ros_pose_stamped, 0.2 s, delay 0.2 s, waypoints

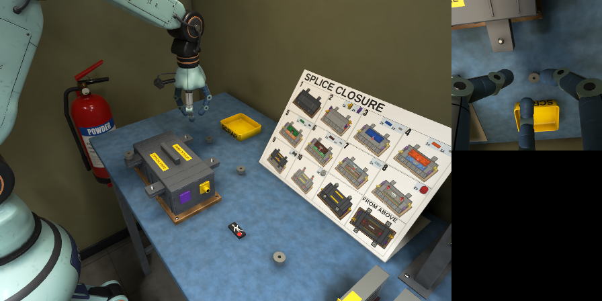R 487 94 142, -2 0 -100, 60 80 -1, 35, tips 0 -26 146, 22 13 147, -22 13 147. Base. Camera 121 -600 581, 46 66 -60, 81 -59 -2
pose: {position: {x: 0.4866, y: 0.0940, z: 0.1417}, orientation: {x: -0.314, y: -0.950, z: 0.002, w: 0.008}}
gripper: {position: 0.0354}
thumb: {thumb_x: 0.0000, thumb_y: -0.0257, thumb_z: 0.1463}
index: {index_x: 0.0221, index_y: 0.0129, index_z: 0.1468}
middle: {middle_x: -0.0223, middle_y: 0.0131, middle_z: 0.1465}
base: {forward: 0.0000, left: 0.0000, turn_left: 0.000}

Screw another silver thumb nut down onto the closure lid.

pose: {position: {x: 0.5372, y: 0.1016, z: 0.0667}, orientation: {x: 0.002, y: -1.000, z: 0.000, w: 0.001}}
gripper: {position: 0.0348}
thumb: {thumb_x: 0.0000, thumb_y: -0.0249, thumb_z: 0.1462}
index: {index_x: 0.0219, index_y: 0.0131, index_z: 0.1468}
middle: {middle_x: -0.0216, middle_y: 0.0131, middle_z: 0.1463}
base: {forward: -0.0002, left: -0.0001, turn_left: 0.000}
